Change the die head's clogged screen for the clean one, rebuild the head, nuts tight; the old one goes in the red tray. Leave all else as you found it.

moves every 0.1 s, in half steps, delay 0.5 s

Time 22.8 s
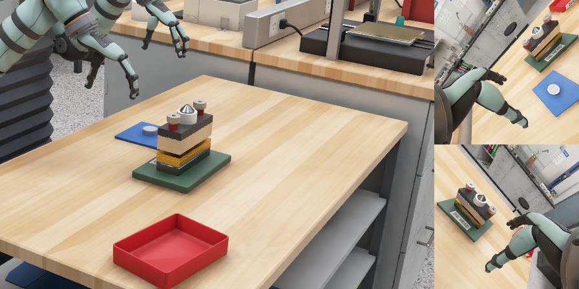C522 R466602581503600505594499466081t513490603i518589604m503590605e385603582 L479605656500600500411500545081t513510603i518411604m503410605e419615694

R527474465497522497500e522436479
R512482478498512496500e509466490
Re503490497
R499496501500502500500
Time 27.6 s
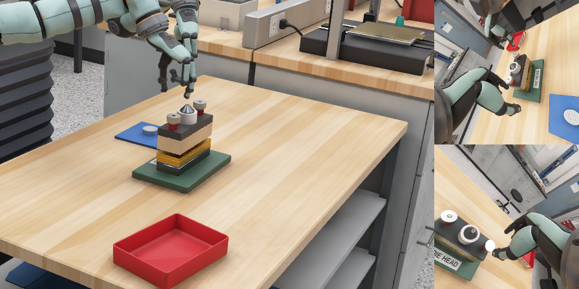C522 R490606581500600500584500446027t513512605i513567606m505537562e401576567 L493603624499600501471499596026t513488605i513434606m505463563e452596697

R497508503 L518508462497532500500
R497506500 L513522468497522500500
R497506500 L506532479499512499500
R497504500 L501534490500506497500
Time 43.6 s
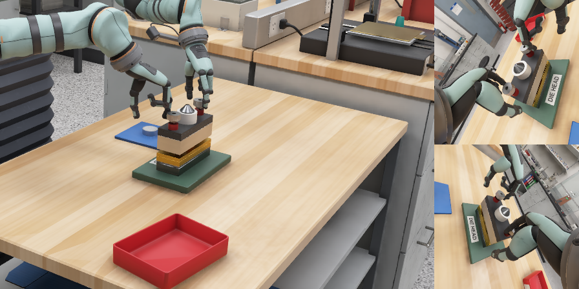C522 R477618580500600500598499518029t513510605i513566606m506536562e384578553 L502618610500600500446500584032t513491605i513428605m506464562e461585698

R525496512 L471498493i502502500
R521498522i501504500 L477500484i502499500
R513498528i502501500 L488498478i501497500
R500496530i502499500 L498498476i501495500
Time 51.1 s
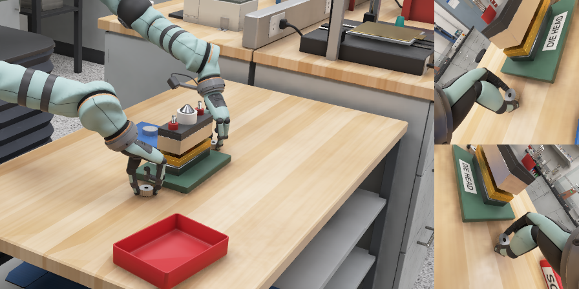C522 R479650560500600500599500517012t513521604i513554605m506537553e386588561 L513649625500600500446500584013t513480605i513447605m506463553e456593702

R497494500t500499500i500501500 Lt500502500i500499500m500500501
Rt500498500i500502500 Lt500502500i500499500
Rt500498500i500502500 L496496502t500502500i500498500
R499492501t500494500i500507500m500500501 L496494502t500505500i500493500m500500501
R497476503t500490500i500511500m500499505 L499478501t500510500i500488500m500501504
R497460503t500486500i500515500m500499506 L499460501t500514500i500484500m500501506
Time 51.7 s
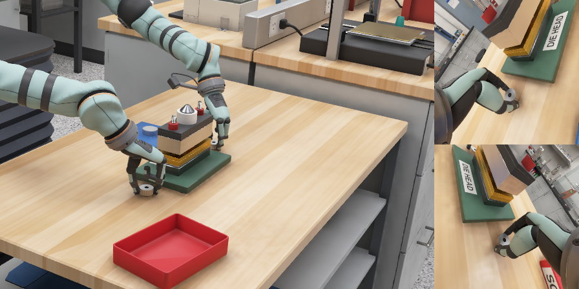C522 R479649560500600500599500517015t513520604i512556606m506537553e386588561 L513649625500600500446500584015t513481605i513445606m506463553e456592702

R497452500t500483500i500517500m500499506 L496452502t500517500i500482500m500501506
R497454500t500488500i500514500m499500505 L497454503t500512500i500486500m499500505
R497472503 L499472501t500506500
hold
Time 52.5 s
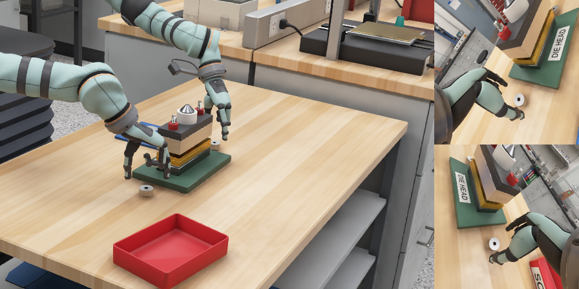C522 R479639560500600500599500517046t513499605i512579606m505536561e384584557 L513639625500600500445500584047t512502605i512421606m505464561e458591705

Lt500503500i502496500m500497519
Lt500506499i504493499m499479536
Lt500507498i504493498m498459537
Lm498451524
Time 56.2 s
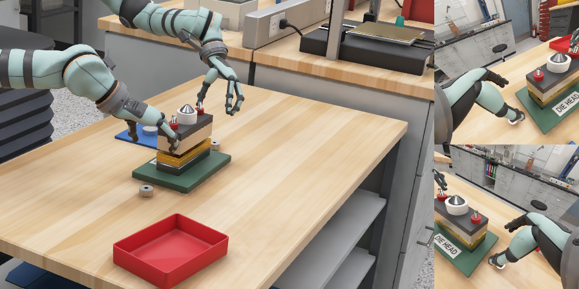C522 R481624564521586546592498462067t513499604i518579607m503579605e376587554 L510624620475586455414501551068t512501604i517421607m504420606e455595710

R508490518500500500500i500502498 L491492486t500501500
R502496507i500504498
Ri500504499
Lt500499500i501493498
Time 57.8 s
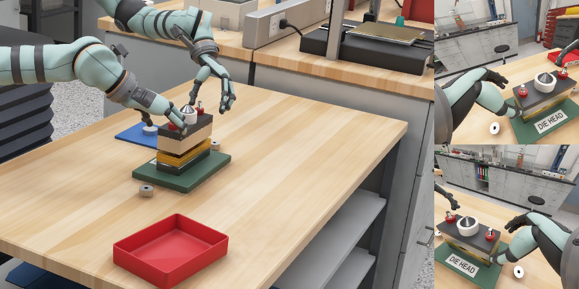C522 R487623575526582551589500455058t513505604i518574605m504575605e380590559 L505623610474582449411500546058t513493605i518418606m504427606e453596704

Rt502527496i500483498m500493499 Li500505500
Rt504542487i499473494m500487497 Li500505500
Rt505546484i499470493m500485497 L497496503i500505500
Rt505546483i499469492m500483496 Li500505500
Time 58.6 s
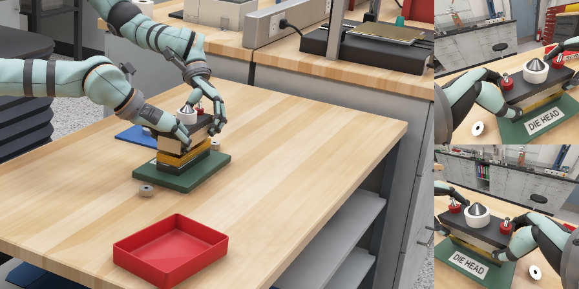C522 R489632580526582551589500455048t512510605i517570605m503570605e383593564 L502632605474582449411500546052t513494605i518429605m504429606e450598699

R499496504500500500500 Lt504455483i499532491m500519495
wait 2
R497490503 L500488503
R497482503 L500482503
R500474503 L500474503
R497468503e505486488 L499468504
R496460502 L496460504
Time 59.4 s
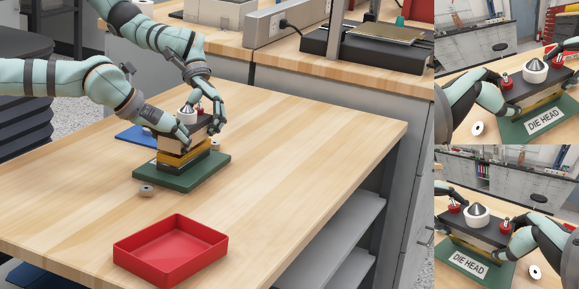C522 R489632580526582551589500454047t513510605i519569605m503570605e383593564 L502632605474582449411500546047t512490605i517431605m503430605e450598699

R496456502 L496456504
R496448502 L499448504
R496440502 L499440504
R494426500 L499426507
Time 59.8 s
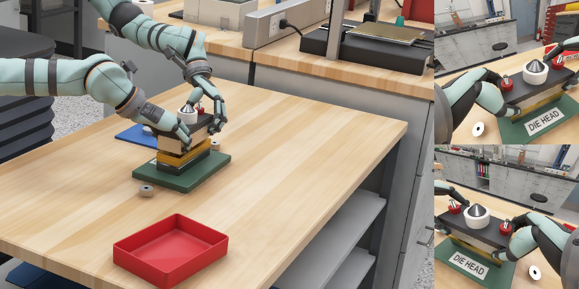C522 R490630580526582551589501454047t512509605i519569605m503569605e382592563 L502630605473582450411499546047t511491605i516431605m502431605e451598700

R494424500t507546482i498469491m501484496 L499422507
R494432500 L497432506
R496444499 L497444506
R496462499 L497460506
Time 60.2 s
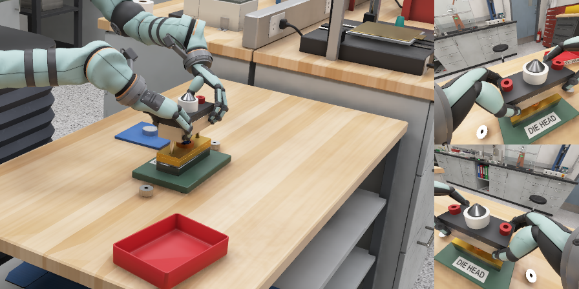C522 R490622580526582551589500454047t512509605i519569605m503570605e383590560 L502622605474582449411500546047t511491605i516431605m502431605e452596700

R494478500
hold
hold
hold
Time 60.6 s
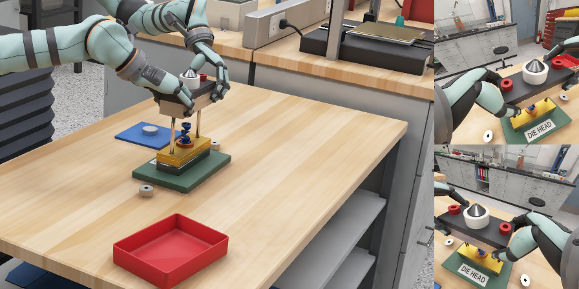C522 R490610580526582551589500454047t512509605i519569605m503570605e384585557 L502611605474582449411500546047t511491605i516431605m502431605e455593700

R511486491 L515486498
R532486480 L535486486
R552486469 L557486473
R565488462500502500500 L568488467500500500500
R559494465 L561492472
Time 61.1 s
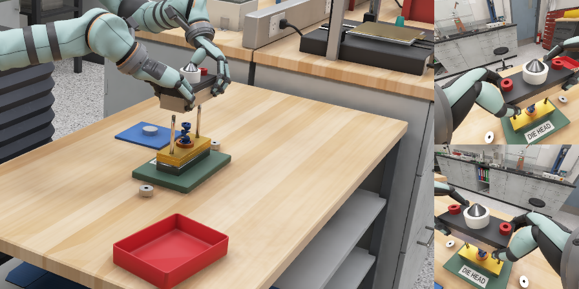C522 R490609580526582551589500454047t512509605i519569605m503570605e384585557 L503610605474582449411500546047t511491605i516431605m502431605e455593700

R546498474 L549496480
R537498477 L542496484500500497500
R529506480500500497500 L529496489
R514512488e577424584 L508494500e488398418
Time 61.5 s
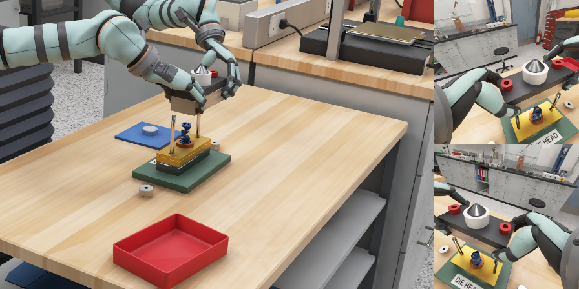C522 R499609575526582552589501454047t512509605i518569605m503570605e394579562 L512610600473582449411499546047t511491605i516431605m502431605e459584690

R496504499e554438563 L492488509e490438455
R485492508e521472527 Le497480486
Rt509546481i498469491e509494508
hold
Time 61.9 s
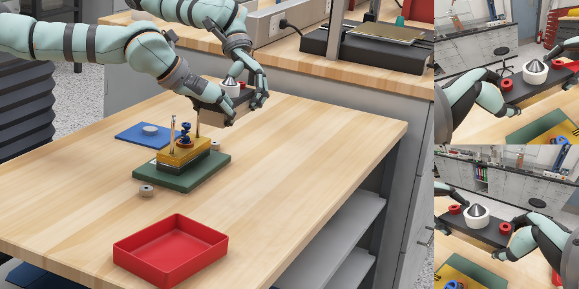C522 R512613568526581552589501454047t512509605i519569605m503570605e407570573 L525613593472582450411498546047t511491605i516431605m502431605e460567675

hold
hold
R486476501e489520485 L488480510
R483470504497502500500e477534468 L488478510e505520510
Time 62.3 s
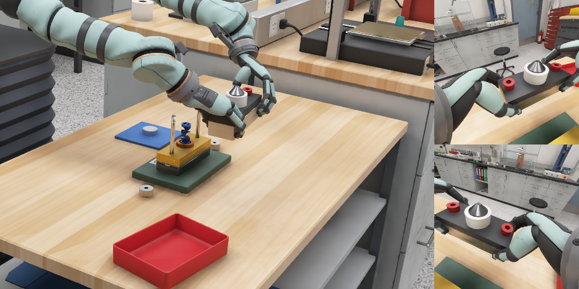C522 R514616567526581552589501455047t511509605i519569605m504570606e414562580 L526614593473582450411499546047t512491605i516431605m502431605e459559670

R482470505e480526471 L488476510e506528517
R483468506e489508482 L489476512e505512510
R485470505e497500489 L489476512e504498501
R485474505e501494496 Le503492500
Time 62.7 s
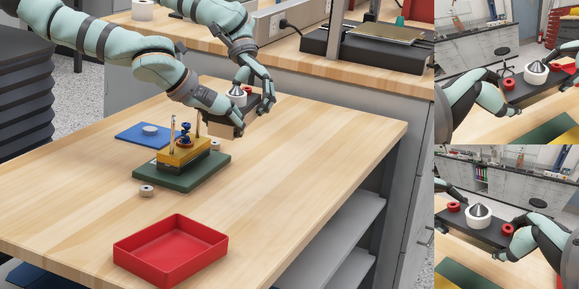C522 R514616567526581552589501455047t511509604i517569605m503570606e412564579 L526614593473582450411499546047t512491605i516431605m502431605e459559669

Re504492501 Le503492497
Le503496497
hold
hold
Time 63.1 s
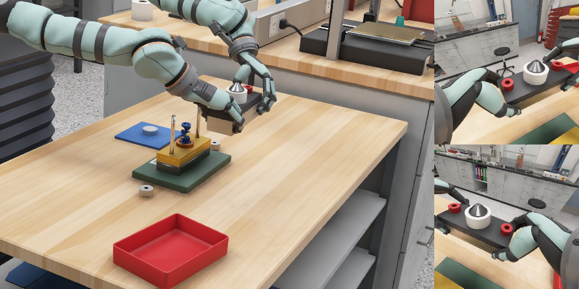C522 R513613567526582551589501454047t512510604i517569605m503570605e408569574 L526613592473582450411499546047t511491604i516431605m502431605e459563672

L489482512
Lt507455483i501531491
hold
R489484503 L489484512e501472484
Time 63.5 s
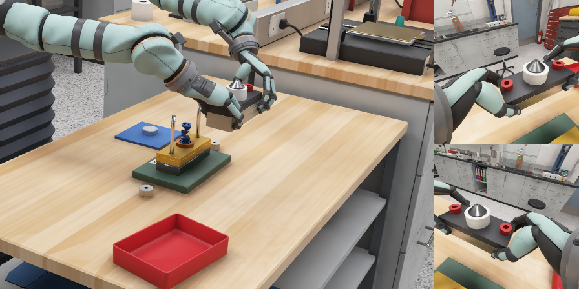C522 R513612568526582551589501454047t513510604i517569605m503570605e407570573 L526613592473582450411499546047t511491604i516431605m502431605e459563672

R489494503e509502508 L488494510e503508500
R487510502501502501500e506526503 L485510508e505554513
R489528503e507548498 L488528510e506574511
R494532503e508552500 L493534507500500500500t507455483e504566504
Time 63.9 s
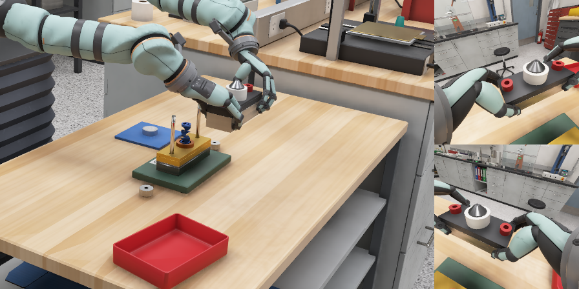C522 R513612568526582551589501454047t513510604i517569605m503570605e407570573 L526613592473582450411499546047t511491604i517431605m503431605e459564672

R493536502e507554498 L493538507e507562501
R492528500e505554494 L492528509e507564504
R490524502e505552494 L491524510e506562503
R489520503e505550491 L489520509e507556501
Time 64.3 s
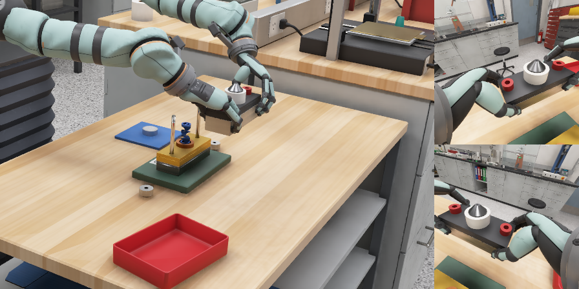C522 R512617568526582551589501454047t513510604i517569605m503570605e407576573 L525616593473582450411499546047t511491605i518431605m503431605e459573673

R492518503e505548491 L490520507500500500500e508552500
R493522502e507548493 L493522507e510552498
R493524502e507550493 L495524506e508554500
R493520502e507552493 L495522506t507454482e508556500
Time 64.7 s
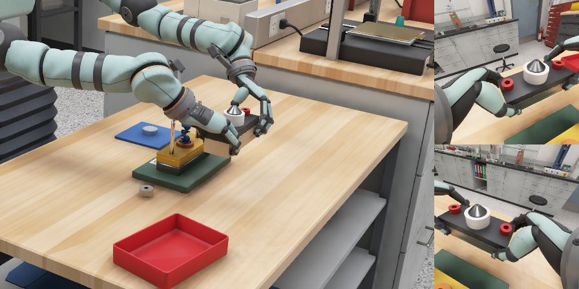C522 R513628568525582552589502454047t513510604i517569605m503570606e407591571 L526628593473582450411498546047t512491605i518431605m503431605e460590675

R493516502e507552490 L493518507e508556500
R493508502e508550488 L493508507499500499500e511556500
R493494502e508536491 Le511538500
R493482502500500497500 L495484506499500499500
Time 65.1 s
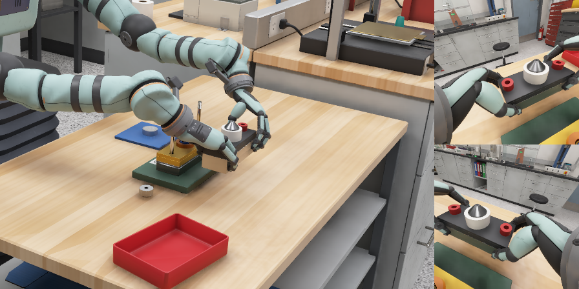C522 R512636568525582551589502454047t513510604i517569605m503570606e406604569 L525636593473583451411498546047t512491605i518431605m503431605e461605676

hold
hold
hold
Rt507546482
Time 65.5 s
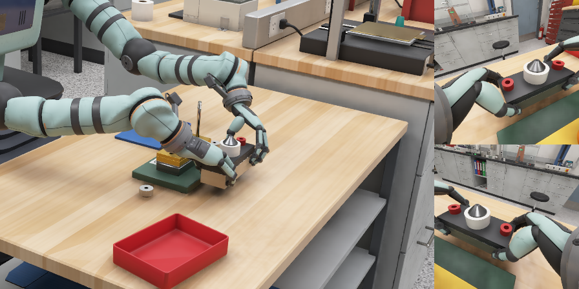C522 R512643568525582552589502454047t512510604i517569605m503570606e406617566 L525643593473583450411498546047t512491605i518431605m503431605e462619676

R499492499499502501500 L502494504t508454482
R506496497497502503500 L509500502497502503500
R508502497496502502500 L511508502
R504508498 L506512503497500500500
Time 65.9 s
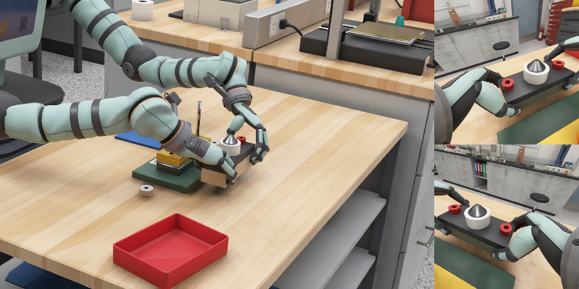C522 R512642568526582552589501454047t513510604i517569605m503570606e406617566 L525642593473582450411499546047t512491605i518431605m503431605e462618676

R499510499 L502510504
R494504500 L496502504
R493496502 L495496506
hold
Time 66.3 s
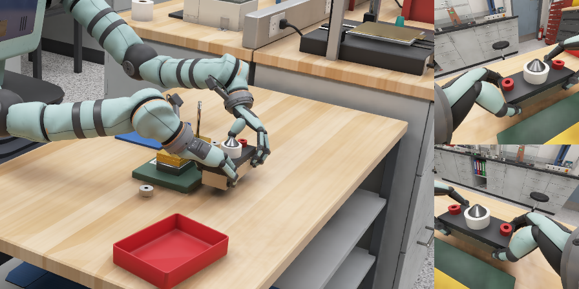C522 R514643567525583551589502454047t512510604i517569605m503570606e408615567 L527644592472582450412498547047t513491605i518431605m503431605e463616675

hold
hold
R494502503t503527494i500482497m500490498 L494502503t504473494i498518497m501510498
R494504503t500503500i500498500m500499500 L494504503t500497500i500502500m500501500
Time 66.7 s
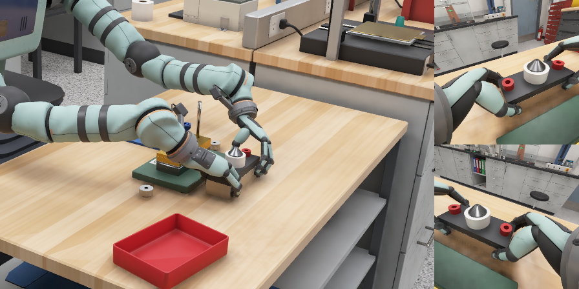C522 R515647567525583550588501453047t512510604i517569605m503570606e409615568 L528648592472581449412499547047t513491605i518431605m503431605e463615675

Rt500499500i500501500m500501500 Lt500501500i500499500m500499500
Rt500498500i499501500m500501500 Lt500502500i501499500m499499500
R497502503500500503500t500498500i499501500m500501500 Lt500502500i500499500m499498500
R496496499t500498500i500502500m500502500 L497498506t500502500i500498500m499497500
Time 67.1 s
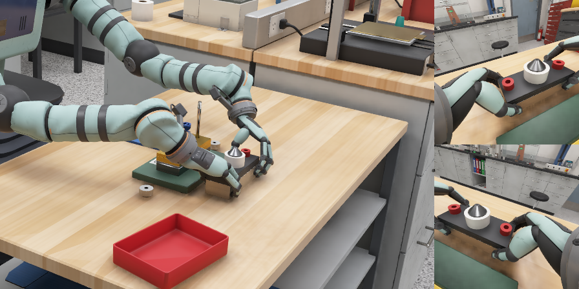C522 R515648567525583550588501453048t513510604i517569605m503570606e409615568 L528648592472581449412499547048t514491605i518431605m503431605e463615674

R490480488t500492499i500507500m500508500 L502484518t500508499i500492500m499491500
R480462474t500489499i501513500m500515499 L508464532t500510500i500487500m500485500
R467442465t500491500i501510500m500510500 L511442548t500508500i499490500m500489500
R453432468497500500500t500496501i501504500m500504500 L501432558504500498500t500503500i499496500m501496500e518508546
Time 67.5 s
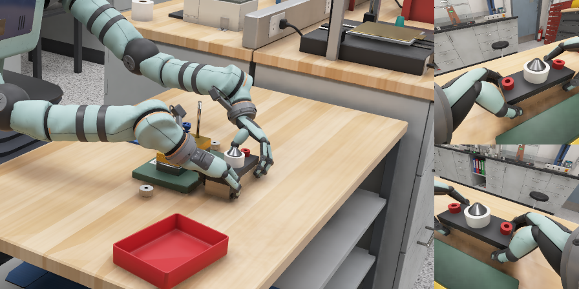C522 R515648567525583550588501453053t513507604i517572605m503572605e410614569 L528649592472581448411499547053t513494605i518429605m504429605e464614674

R435444497492500503500t500500501i500498500m500497500 L464444557511500494500i499502500m500503500e502530554
R419462529486498506500i500496500m500496500 L429462551517500491500t500499500i500503500
R413474545482498508500 L413470548518500489500m500503500
R417478549483500506500t500501500i500499500 L412476539518502489500
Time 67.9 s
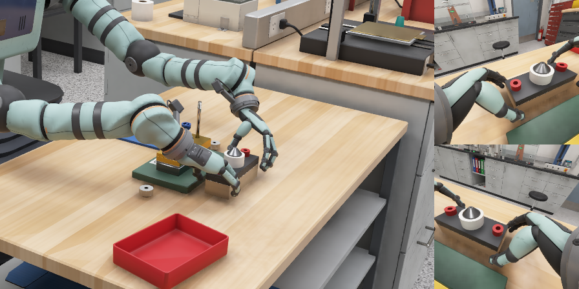C522 R511641562525583550588502453074t512497604i517584605m503585605e407614564 L530642598472581449411499546074t513503604i518417606m503416605e465616678

R439482552488498508500 L423482519515502492500t500499500
R463488553492498506500 L435486500511500497500
R488492546496498504500 L455492484507500498500e497500492
R503496535 L473496476e510488498
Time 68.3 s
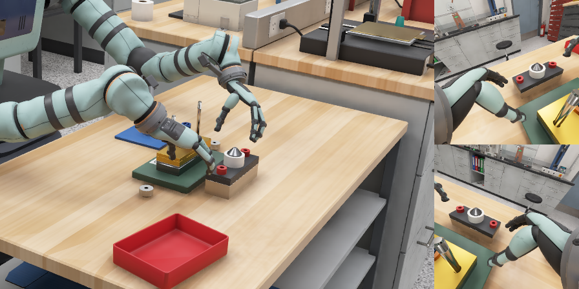C522 R495633565522589541588500453071t512497605i518580606m503581605e395621557 L518633610479588458411500545071t513503604i518419606m503419605e462626689

R505496521 L487496485e511488500
R500496508500500500500
hold
R499496501
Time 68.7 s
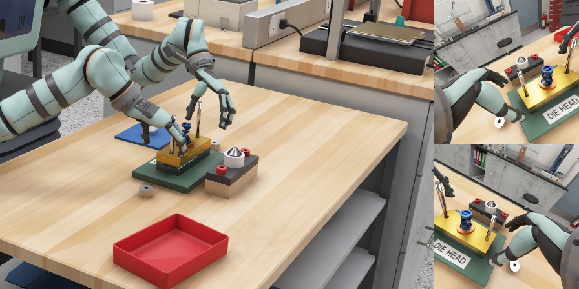C522 R486630575519592534588500453071t512498605i518581606m503581605e391624557 L504630611483592465411501545070t513502604i518419606m503419605e458630690

hold
hold
hold
Le528480526
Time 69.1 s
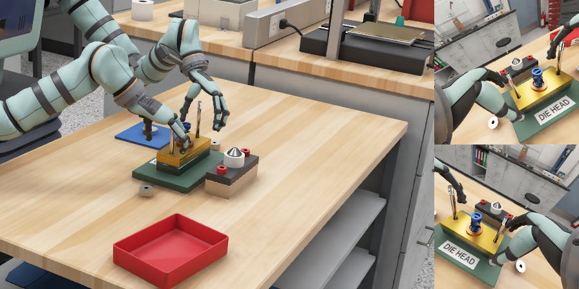C522 R486631577518592534589500454071t512498605i518581606m503581605e392624558 L503630609483592466411500546070t513502604i518419606m503419605e459629690

L497496500e555458550
Le559444554
Le556438549
Le551430542
L499496501e545426536
L500496503e532438524
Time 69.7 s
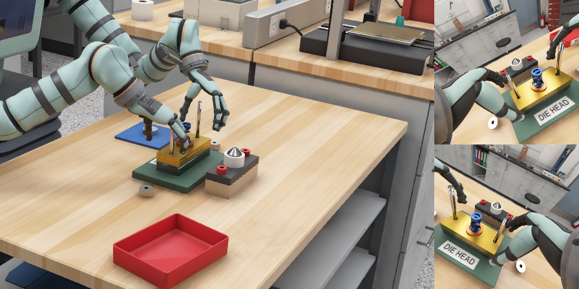C522 R486630577518592534589500454071t512498605i518581606m503581605e393624558 L503630609483592466411500546070t513502604i518419606m503419605e465625696

Le515470511
hold
hold
hold
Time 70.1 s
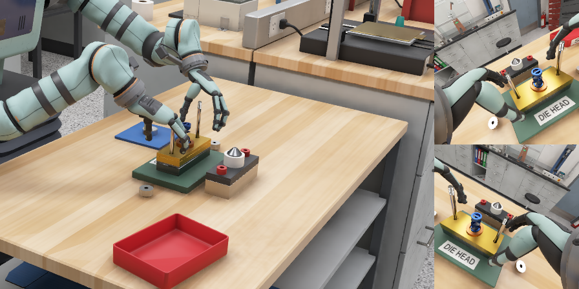C522 R487630578518592534589500454071t512498605i518581606m503581605e393623558 L503630609483592466411501546070t513502604i518419606m503419605e476610706

Re501492493
Re497476473
Re494458459
Re494450456
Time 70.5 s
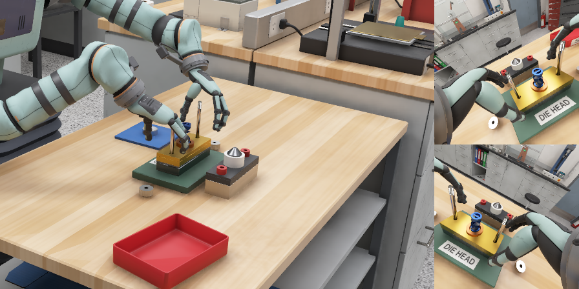C522 R487631578518592534589500454071t512498605i518581606m503581605e393624558 L503630609483592465411500546070t513502604i518419606m503419605e478606707

Re497462470
hold
hold
hold
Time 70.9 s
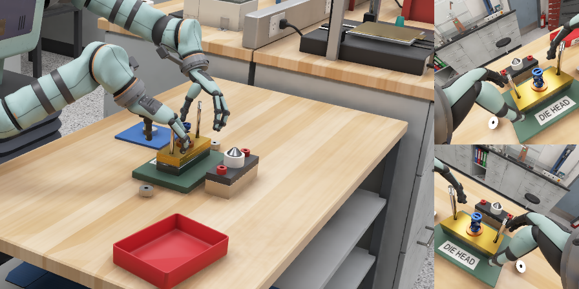C522 R487631578518592534589500453071t512498605i518581606m503581605e392619553 L503630609482592465411500546070t513502604i518419606m503419605e478606707

R503510506t500503500i500497500m500496500 L496510496t499496500i500503500m500504500
R506524508t500504500i500496500m500495500 L495524490t499494500i500504500m500505500
R507528510i500496500m500495500 L497528489i500504500m500505500
R507526510t500503500i500496500m500495500 L495526487t500495500i500504500m500505500
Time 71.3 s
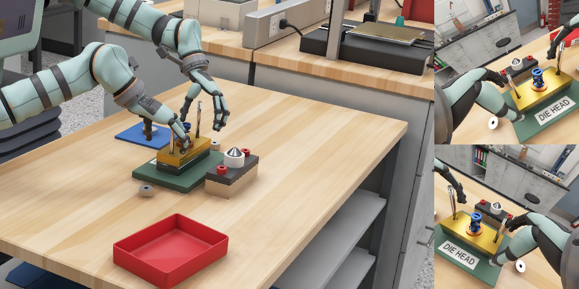C522 R487630577518592534589500453071t512498605i518581606m503581605e391614549 L503631609482592466411500546070t513502604i518419606m503419605e478606707

R506522508500498500500t500503500i500496500m500495500 L495522490t500495500i500504500m500505500
R505514507t500503500i500496500m500495500 L495516493t500495500i500504500m500505500
R500506503t500503500i500496500m500495500 L497506497t500495500i500504500m500505500
R499500501t500503500i500496500m500495500 Lt500495500i500504500m500501500
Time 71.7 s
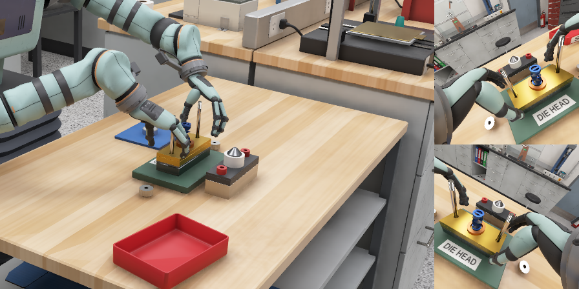C522 R488635579518592534589500454063t513501605i518577606m503577605e391616551 L503635607482592466411500546061t512497604i518423606m503424605e477609706

Rt500503500i500496500m500500499 Lt500501500i500504500
Rt500503500i500496500m500501500 Lt500493500m500503500
Rt500503500i500501500 Lt501477497i500513499m500509499
Rt501513499i500491499m500494499 Lt503463490i499523496m500514497
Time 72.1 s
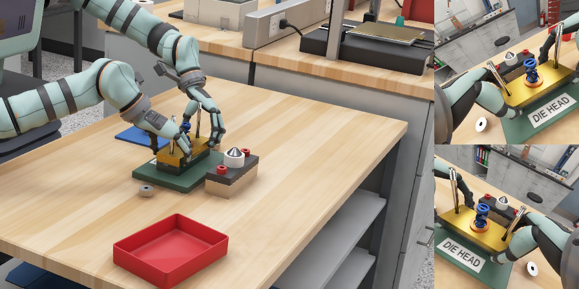C522 R489639580517592535589500454055t513504605i518573606m503571605e392618552 L502639605482592466411500546052t513493604i518427606m503428605e475611704

Rt502528495i500481497m500489498 Lt504460487i499526494m500515496
Rt503539489i499472494m500484497 Lt504459487i499527494m501517496
Li500527494
Rt503540487i499471492m500483496 Lt504460486
Ri500471493
Rt504540487
R497494500
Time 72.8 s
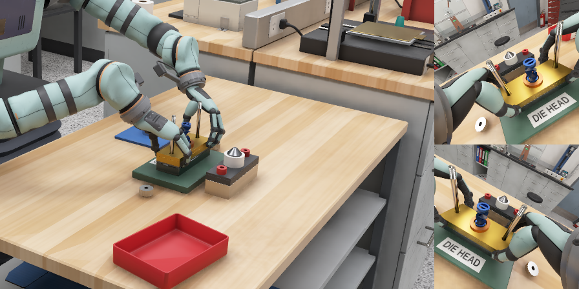C522 R489639580518592535589500454048t512509605i517569605m503570605e392618552 L502639605482592466411500546047t513490605i517430605m504430605e475611704

R497488500 L499488501
R499480501 L499480501
R499472501 L499472501
R496468502 L496468502
R496462502 L496462502
R496454502 L499456501
R496450502 L499448501
